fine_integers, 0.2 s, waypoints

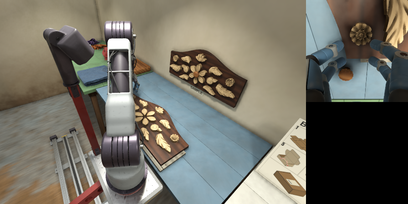R 619 530 73, 0 0 -100, -100 -1 0, 48, tips 18 -31 147, 18 32 147, -18 31 147, -18 -31 146. Base. Camera 203 -312 669, 47 64 -60, 81 -58 1
61851,53015,7253,-22318,22044,9,4760,1821,-3148,14673,1842,3211,14699,-1842,3102,14672,-1843,-3086,14633,0,0,0

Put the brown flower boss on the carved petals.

64102,58969,7006,-23484,20796,12,4741,1819,-3122,14674,1842,3214,14704,-1842,3126,14672,-1842,-3110,14633,3,18,-1
